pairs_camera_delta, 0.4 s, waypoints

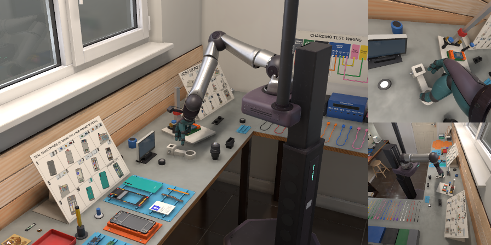R -18 88 2143, -8 98 20, -27 -21 94, 69, tips 15 5 125, 24 88 126, 6 89 125, -10 40 67, -21 40 59. Base. Camera 1053, -1 -91 -42

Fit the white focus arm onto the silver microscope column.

position x=-4 y=+3 z=+2 rotation rx=+9.0 ry=+28.9 rz=+6.3 grip=-1 thumb thumb_x=+0 thumb_y=+0 thumb_z=+0 middle middle_x=+0 middle_y=+0 middle_z=+0 ring ring_x=+0 ring_y=+0 ring_z=+0 little little_x=+0 little_y=+0 little_z=+0
